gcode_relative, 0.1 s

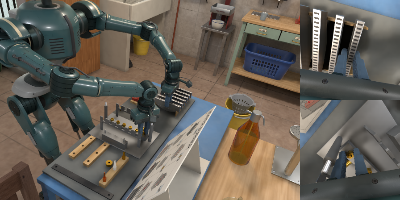R 549 -32 53, 1 0 -100, -50 -86 0, 17. L 544 222 57, 0 0 -100, 1 -100 0, 14. Base. Camera 901 -760 759, -35 75 -56, 87 48 10

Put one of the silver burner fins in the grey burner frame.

T1 G91 G1 X0.0 Y0.0 Z0.0 A0.0 B0.0 C0.0 S27.5
T2 G91 G1 X0.0 Y0.0 Z0.0 A0.0 B0.0 C0.0 S0.5
